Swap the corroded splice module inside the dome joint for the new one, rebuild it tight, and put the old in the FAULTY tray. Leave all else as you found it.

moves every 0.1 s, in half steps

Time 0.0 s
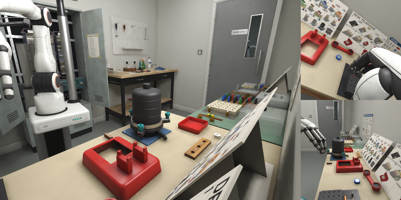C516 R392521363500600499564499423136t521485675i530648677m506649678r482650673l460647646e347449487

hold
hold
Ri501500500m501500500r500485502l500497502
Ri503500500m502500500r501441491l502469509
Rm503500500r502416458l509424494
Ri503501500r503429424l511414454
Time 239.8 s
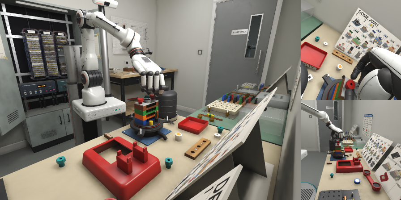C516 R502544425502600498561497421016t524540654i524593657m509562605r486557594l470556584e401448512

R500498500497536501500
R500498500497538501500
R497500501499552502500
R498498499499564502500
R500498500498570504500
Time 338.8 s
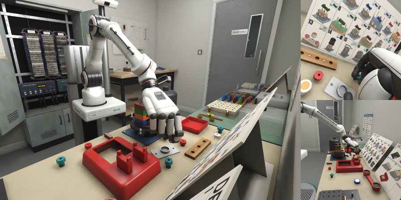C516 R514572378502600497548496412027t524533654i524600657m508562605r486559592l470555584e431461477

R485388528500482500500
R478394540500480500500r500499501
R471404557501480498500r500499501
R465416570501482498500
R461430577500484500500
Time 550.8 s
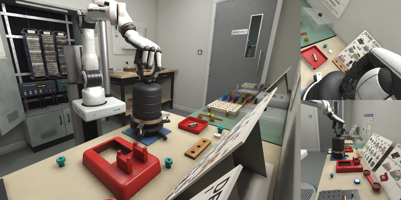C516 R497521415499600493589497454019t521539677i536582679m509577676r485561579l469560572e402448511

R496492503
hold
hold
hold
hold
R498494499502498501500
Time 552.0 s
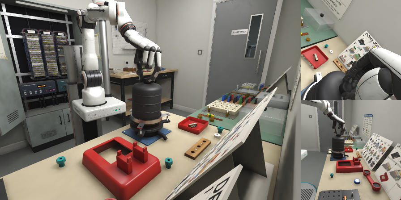C516 R497521415499600493590498456019t521539677i536582679m509577676r485561579l469560572e402448511

R499500502
R497504501
R497504501
R497504501
R499504502
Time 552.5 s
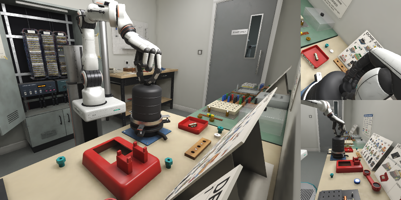C516 R497523415499600493590498456019t521539677i536582679m509577676r485561579l469560572e402448510

R499506502
R497506501
R497506501
R497504501
R497502501
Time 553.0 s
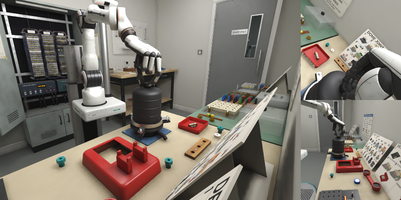C516 R497526415499600493590498456019t521539677i536582679m509577676r485561579l469560572e403448510

R497500501
Rm500494498
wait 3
R499500502t502522494i495483494m500496498
Rt501508498i498494498m500498499
R497498501t500499500i500501500m500501500
Rt500499500i500501500m500502500
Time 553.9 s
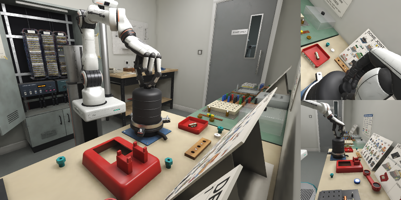C516 R497526415499600493590497456020t522538677i536583680m509576676r485561579l469560572e403448510

Rt499499500i500502500m500503501
R500498500t500500499i500502499m500503500
Rt500498499i500507499m500508500r500499502l500499502
Rt500494499i499514499m500516501l500500504
Rt500493499m500516501r500497508l501498505
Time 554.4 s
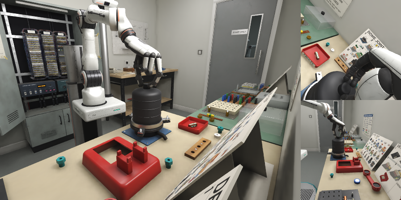C516 R497526415499600493590498456034t521532677i536591678m509586677r486560581l468559574e403448510

Rt500496500i498507500m500511501r500498505l502497508
R497496501t500502501r501496506
R497480501t500505501r500498505l500500504
R496462498t500506500i500498499m500499500r500500507l501499504
R485462490501500498500t500505499i500497499m500499500
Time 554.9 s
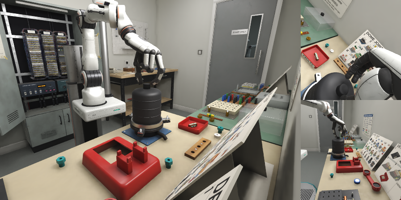C516 R497522414499600493590497456043t521533677i534597678m509597678r486556591l469556583e402448510

R468478476t501509498i500495499m500497499r500501501l501499500
R441504454503498499500t500503499i499500500m501500500r500500501l501500500
R421528436503496499500t500507499i500498500m500498500r500500498l500501498
R406546426504496500500t501511498i499496499m500495499r500500496l501500496
R402552424505496498500t501511498i500495499l501500496
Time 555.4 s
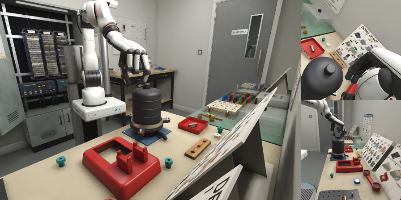C516 R480525402501600495591498458029t522543675i533593677m509593677r486557591l470556582e404448506

R403556422505496498500t499494502i500503501m500503501r500500502l500500502
R405556423504496500500r500500503l500500503
R406560426504494500500t499490502r500500503
R408560430504494500500r500500502l500500501
R409564428504496500500l500500501
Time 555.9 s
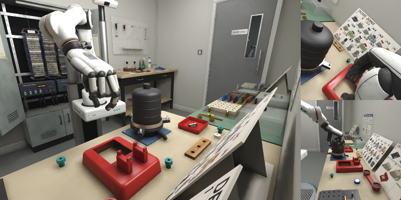C516 R457539383503600500592498462037t521537677i533595678m509596678r486557593l470556584e404452487

R413566430504496500500
R414570433504494502500
R415576434504494502500
R427576442504496500500
R440574451
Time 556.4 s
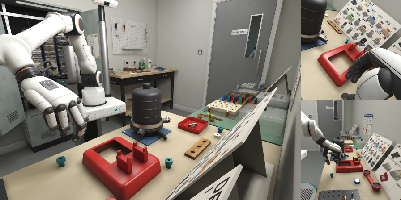C516 R432561363503600507594499467037t521537676i533596678m509596678r486557594l470556585e399464463

R456568467
R477554483499500502500
R491530495
hold
R501496503
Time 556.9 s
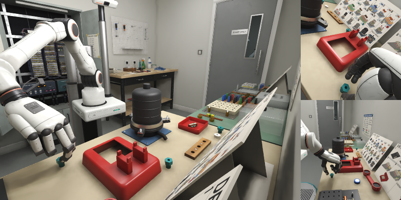C516 R425573358503600507595500467037t521537676i533596678m509596678r486557594l470556585e396470455

R501496503
hold
hold
R503498504
hold
hold
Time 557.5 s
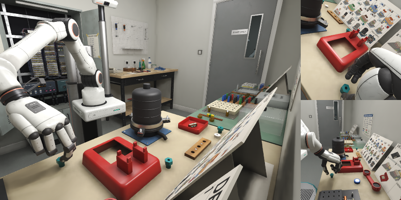C516 R426573358503600507594500467037t521537676i533596678m509596678r486557594l470556585e397470455

R501496503
hold
hold
R499514502500498500500
R499528502
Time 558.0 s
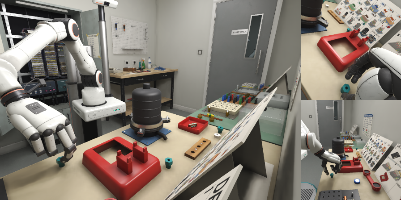C516 R426575358502600507595500468037t521537676i533596678m509596678r486557594l470556585e397470454

R499530502
R499522502t500503500i500496500m500497500
R498510504t500505500i500494500m500495500
Rm500495500
Rt500504500i500494500m500495500
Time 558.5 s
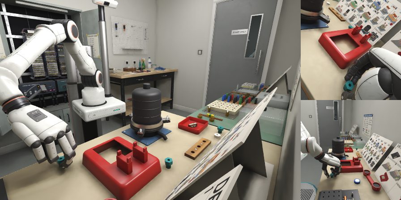C516 R425579358502600507595500468028t521542676i533590678m509591678r486557594l470556585e396472453

R501498503t500504500i500494500m500495500
Ri500494500m500495500
Rt500504500i500494500m500495500
Rt500499500i500499500m500495500
Rt500501499i500498499m500499499
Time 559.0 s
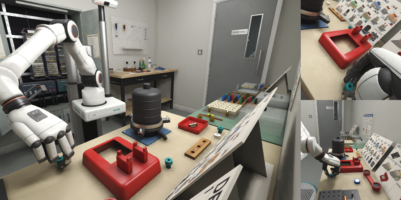C516 R425579358502600507595500468020t521543677i534584679m509585679r486557594l470556585e397472453

Rt501508498i499496498m500497498r500501498l501500499
Rt501515496i499493497m500496497r500500496l501500496
Rt501513497i499494498r500500496
Rr500500496l501501496
R499492502t501512497m500495498r500500496l501501496
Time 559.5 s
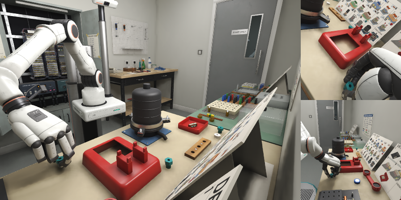C516 R425579358502600507595500468017t522546676i534583678m509585677r486557589l470556580e397472453

R499484502i499493498r500500496
R499478502r500501496l500501497
R501478503t501513496m499494498r499501496l500501497
R501486503r499501496l500501497
Rr499501496l500501497
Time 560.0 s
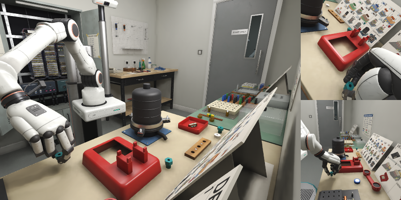C516 R425575358503600507595500468016t522547676i534583678m509585678r486557583l470558575e397471454

R499498502l500501497
Rt501513496m500493497r500502498l500501498
Ri498492497
Rt501514496r500502499
Rr499502499
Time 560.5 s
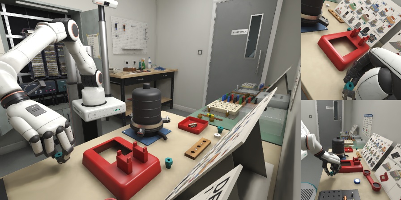C516 R425575358502600507595500468016t522547676i534582678m509585677r486560580l469559572e397471454

R499500502
Rt501515496
R499498502
hold
hold
R503478504
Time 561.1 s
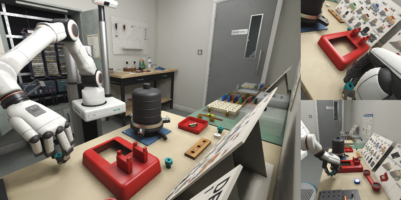C516 R425576358502600507595500468016t522547676i534582678m509585677r485561580l469559572e397471454

R510460507500498500500
R525446516500494500500
R546446525500492500500
R570446538500490500500
R589450550500486500500
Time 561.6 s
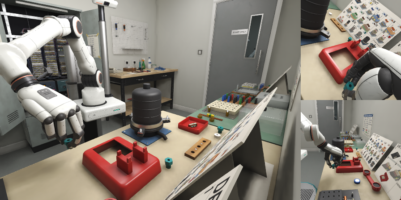C516 R435563363502600507596500473016t522547676i534582678m509585677r485561580l469559572e400466460

R599456556500484500500
R605464557500482500500
R609472559501480498500
R608476561501480498500
R606482560501484498500
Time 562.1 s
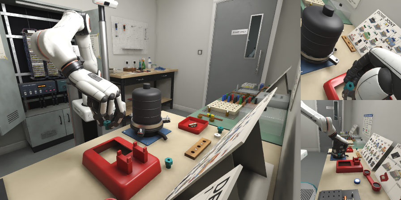C516 R464554378500600506600500491016t522547676i534582678m509585677r485561580l469559572e410460469

R605488559501484498500
R599496556501486498500
R584504546501490498500
R557518533501494498500
R531530519
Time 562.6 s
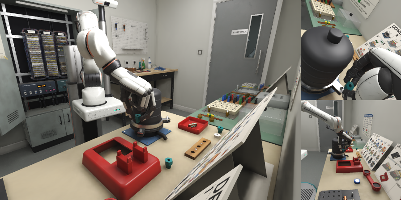C516 R488555391499600507600501502016t522547676i534582678m509585677r485561580l469559572e418460472

R510522507
hold
hold
R497498501501498498500t500515496m500492497
hold
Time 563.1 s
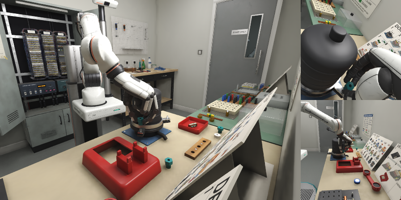C516 R490558392500600507600500502016t522547676i534582678m509585677r485561580l469559572e418461471

R499504502
R499512502
R500516500
R500514500
R499512502
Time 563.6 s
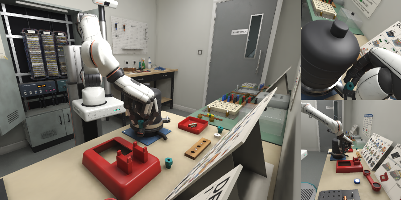C516 R490561392500600508600500503016t521547676i534582678m509585678r485561580l469559572e419461470

R498512504
R497512501
R497516501
R497518501
hold
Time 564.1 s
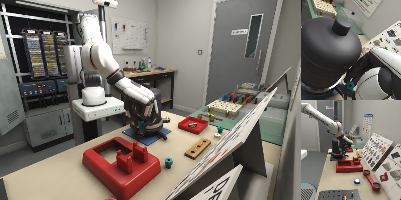C516 R490562392500600507600499503015t521547676i534582678m509584677r485561580l469559572e419462469

hold
hold
R496498498
R496482498
R497474501
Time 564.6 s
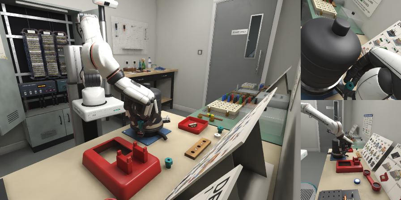C516 R490561392500600508600500503015t521546676i534582678m509585677r485561580l469559572e419462470

R499470502
R499482502t502516495m500493497
hold
hold
hold
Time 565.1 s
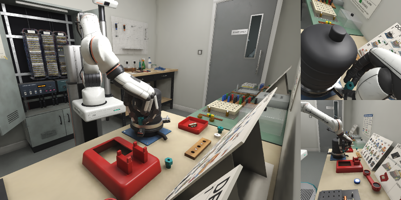C516 R490558392500600507600500503015t521547676i534582678m509585677r485561580l469559572e418461471

R496506500507500495500
R495514497514502492500
R496520495511502492500
R496516498
R498512504
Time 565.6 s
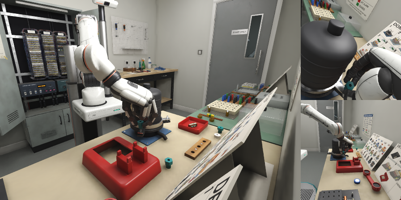C516 R490561391505599514600495502015t521547676i534582678m509585677r485561580l469559572e418463466

R499512502
R499514502
R497518501
hold
hold
hold
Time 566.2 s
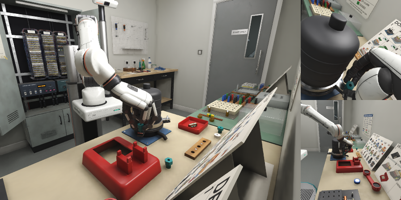C516 R490564391505599514600495502015t521547676i534583678m509585677r485561580l469559572e419464465

R498502504499536502500
R497502505499572502500
R494500506500582500500t502515496i498493498m499494498
R495502504500580500500t502512496i499494498m500495498
R497502505497554501500t501505499i499497499m500497499
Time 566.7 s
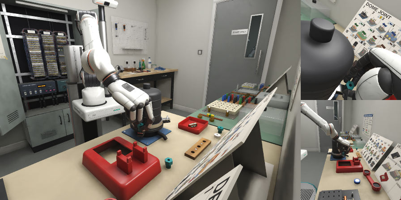C516 R490564391512599511586496448015t521547676i534583678m509585677r485561580l469559572e414455481

R497500505497522501500t500499500i500500499m501500500
Rt500498500i500501500m500501500
R499502502499500502500t501498500i500501500m500501500
Rt500498500i500502500m500502500
Rt500496500i500505500m500504500r500500501l500500501
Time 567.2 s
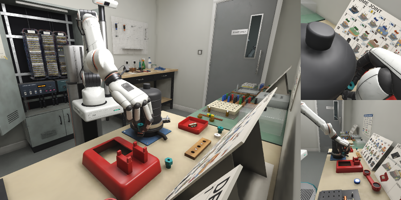C516 R490565391512599509580495440021t521544676i534585678m509587678r485561580l469559572e414454484

Rt500496500i499508500m500505500r501497504l500500504
Rt501498500r500497509l500499505
Ri500503500r500499507l501497508
Rr500499504l501498505
R497496501r500500503
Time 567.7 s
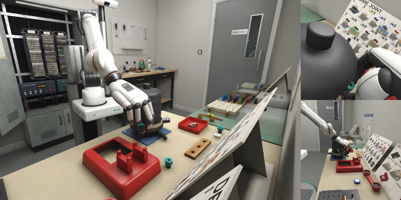C516 R490565391512599509580496440030t521541676i534592678m509592678r486558588l469557580e414454484

R497496501500498500500r500500503l500500502
R498494499505476498500r500500503l500500502
R497492496510448499500r500500503
R498494492513430498500r500500503l501499502
R501498494513424500500r500500502
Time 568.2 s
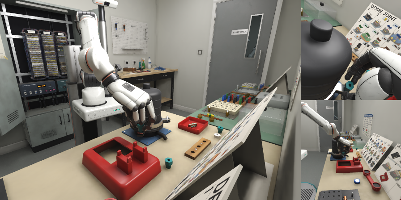C516 R490563391508598517595498469030t521541676i534592678m509592678r486557593l469556583e416459473

R501500494512420502500t500502500i500497500m500497500l501499502
R504500497511422501500t500503500i500496500m500496500
R504500497508426502500i500496500m500496500
R502500501506456501500t500503500i500496500m500496500
Ri500496500m500496500
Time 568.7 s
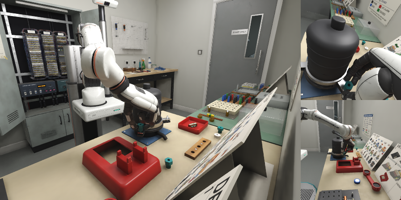C516 R490564391492597524595500532022t522544676i534588678m509588678r486557594l470555585e426477452

Rt500502500i500496500m500501500
R497500501502508501500t500503501i500501500m500501500
R495500502502538501500
R492498502499570502500t500501500i499498500m500498500
R491496504497586501500t500505498i499494499m500496499r500500497l500500497
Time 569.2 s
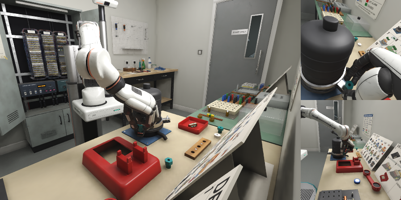C516 R489564391498596527600501505020t521546677i534588678m509589678r486557594l470555585e422470458

R493496505498590499500t501511496i498490497m499493497r500500496l501500496
R493498505498590499500t502513496m499492497r500500496l501501496
R491498504496580500500t503514496i499491498m500492497r500500496l501501496
R493496505495572502500r500500496l501501496
R493496505496566503500t502511497i499492498m500494498l500500498
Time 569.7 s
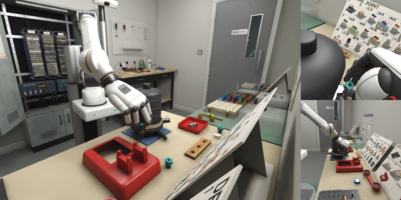C516 R489564391517596521576500435017t521548676i535585678m509587678r486557587l470557579e414455480

R495496504497546501500t500504499i499497499m499497499r500500501l500500501
R496498503t500499500i499500499m499500500
Rt500499500i499501499m500501499r500500502l500500502
Rt500498500i499502500m500502500r500500501
R498498499499482502500t500498500i499502500m500502500
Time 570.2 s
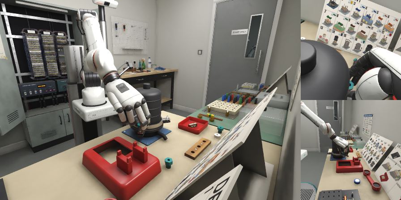C516 R489564391521596516561500421021t521546676i534588678m509589678r486557589l469556580e413453486

R499498497500456500500t500497500i500503500m500503500
R500498496500442500500i500502499
R502498496501436498500
R504498497501424498500t500499500i500502500r500500501l501500501
R504500497501414498500t500501500i500500501m500499500r500500505l501499505
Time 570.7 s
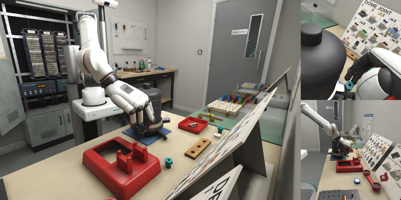C516 R489564391509597523593500463027t521543676i534591678m509592678r486557589l470556580e416460471

R504500497503408499500t500504500i500496500m500495500
R505500498503408499500i500495500
R504498500503420499500t500504500i500494500m500495500
R504498502503454499500t500503500i499500500m501500500
Rt500502499i499499499m500499499l500500499
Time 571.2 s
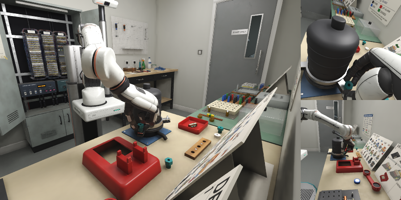C516 R490564390492597523595500532019t521546677i534587679m509587678r486557594l470555585e426477452

Rt501507498i499497499m500497499r500500497l500501497
R496500503502514501500t501509497i500494498m500495498r500500496l501500496
R495498502502546501500r500500496l501501496
R492498502500574500500t501510497m500495498r500500496l501501496
R491498504498588499500t502511497i499495499m499494498r499500496l501501496
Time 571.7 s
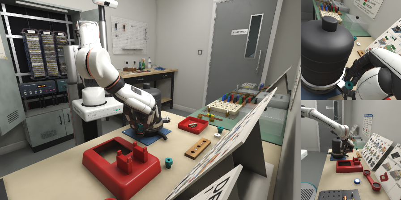C516 R490564391499596527600500503017t521548676i534586677m509587677r486557589l470557580e421470459

R492498507498594499500t502512497i498494499m499493498r499500496
R492498507497592501500r500501496l500501497
R493498508497580501500t503513497i499494498r500501496l500500497
R494498506497570501500t503512497r500501496l500501497
R494498506497564501500t502509497i499495498m500495498
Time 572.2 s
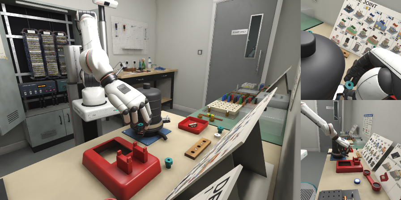C516 R489564391517596521578500437016t520548676i534586678m508586678r486558583l470557575e414455481

R497498505497540501500t500503499i499498500m500498499r500500501l500500501
R498498504t499499500i499501500m500501500r500500503
R499498502499502502500t500498500i500501500m500501500
R497498501499496502500t500498500i500502500m500502500r500500501
R500498500499476502500t500498500i500502500m500503500
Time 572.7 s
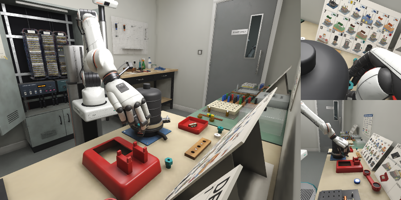C516 R489564391521596516561500421020t520546676i534588678m508588678r486558585l469558576e413453486

R501500498500452500500t500497500i500504500m500504500
R502500496501440498500m500504500
R502498496501434498500l501500501
R504496497501422498500t501498500m500501500r500500503l501498503
R504498497501414498500t501500501i500497500m501498500r500499509l501498509
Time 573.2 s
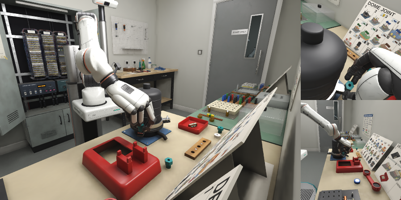C516 R489564391508597524595500468028t520543676i534592678m508593678r486557585l470557577e417461470

R504500497503412499500t501503501i500494500m501495500
R505500498503410499500i500494500l500500505
R504500500503428499500t501505500i500494500m500495500
R502500501503464499500t501500500i500494500m500495500
Ri500498499m500495500
